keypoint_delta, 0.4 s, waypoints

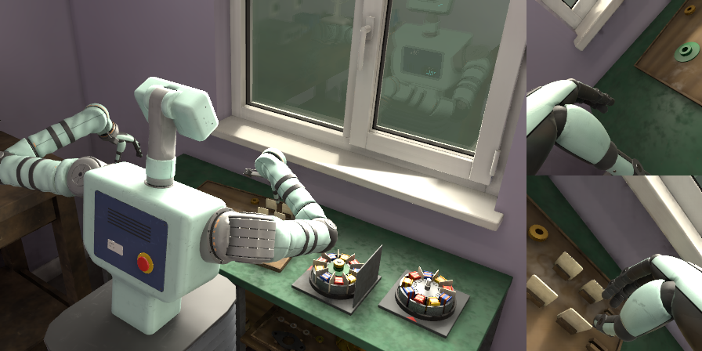R 66 908 1473, 0 100 0, 47 0 88, 18, tips 13 24 104, 20 54 105, 5 54 105. L -430 813 1550, 0 100 0, -58 0 -82, 81, tips 13 10 103, 18 -89 104, 3 -90 105. Base. Camera 1782, 1 49 87, 100 -1 0

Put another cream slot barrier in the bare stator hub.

R498542500501500505497500497t500500500i500500500m500500500 L500500500 B500500500
